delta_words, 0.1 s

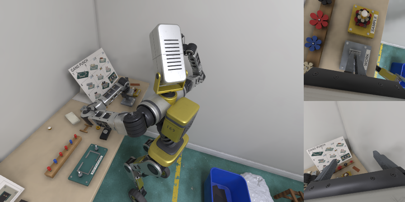R 138 391 1028, -76 33 57, 59 -2 80, 110. L -93 740 864, 10 91 39, 97 0 -24, 6. Base. Camera 787, 9 65 75, 99 -13 0

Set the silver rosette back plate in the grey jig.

L down 5 tipaway 0 close 6 B500500500
